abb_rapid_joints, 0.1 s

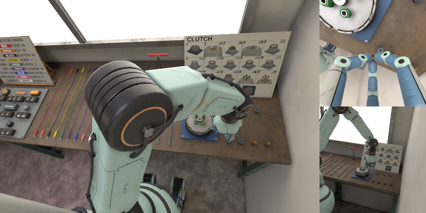R joints 46 18 115 10 40 37, 283 -311 107, 0 -1 -100, -1 -100 1, 5, tips 0 -10 145, 9 6 145, -9 5 146. Torso joints 236. Base. Camera 21 -212 810, 45 23 -87, 15 -97 -18
MoveAbsJ [45.9,18.5,115.4,10.4,39.5,37.0], vmax, fine, tool0;
g_MoveTo 5.4;
Set_thumb [0.0,-10.2,145.2];
Set_index [9.4,5.8,145.1];
Set_middle [-9.4,5.3,145.7];
Set_torso [235.9];
Set_base [0.0,0.0,0.0];

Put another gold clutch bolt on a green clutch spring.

MoveAbsJ [39.5,15.1,117.8,9.4,40.0,44.1], vmax, fine, tool0;
g_MoveTo 0.0;
Set_thumb [0.0,-6.3,143.2];
Set_index [2.6,1.6,141.6];
Set_middle [-1.4,0.5,141.3];
Set_base [0.0,-0.2,0.0];
